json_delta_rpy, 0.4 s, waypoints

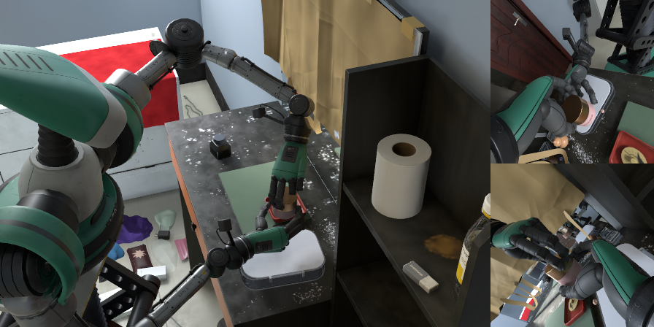R 452 246 138, 18 98 1, 98 -18 0, 60, tips 15 8 125, 23 84 125, 7 82 124, -10 43 56, -22 42 51. L 451 255 175, 0 0 -100, 21 98 0, 49, tips -1 -15 122, 26 -77 125, 8 -80 126, -10 -43 56, -22 -42 51. Camera 560 -886 1181, -13 77 -62, 99 14 -4

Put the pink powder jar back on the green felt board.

{"right": {"position": {"x": -4.5, "y": -14.5, "z": 1.7}, "rotation": {"roll": -0.1, "pitch": 0.0, "yaw": 0.5}, "grip": 0.92, "thumb": {"thumb_x": -0.1, "thumb_y": -11.3, "thumb_z": -0.9}, "index": {"index_x": 0.5, "index_y": 15.9, "index_z": 0.2}, "middle": {"middle_x": 0.0, "middle_y": 17.4, "middle_z": 0.1}, "ring": {"ring_x": 0.1, "ring_y": -2.6, "ring_z": 7.0}, "little": {"little_x": 0.2, "little_y": -1.6, "little_z": 6.0}}, "left": {"position": {"x": 0.6, "y": 0.1, "z": 0.2}, "rotation": {"roll": -0.1, "pitch": -0.2, "yaw": -0.1}, "grip": 0.37, "thumb": {"thumb_x": 16.7, "thumb_y": -38.8, "thumb_z": -9.8}, "index": {"index_x": -3.4, "index_y": 16.6, "index_z": -3.8}, "middle": {"middle_x": -1.2, "middle_y": 22.1, "middle_z": -7.1}, "ring": {"ring_x": -0.1, "ring_y": -0.1, "ring_z": -0.2}, "little": {"little_x": 0.6, "little_y": 0.7, "little_z": 0.1}}}
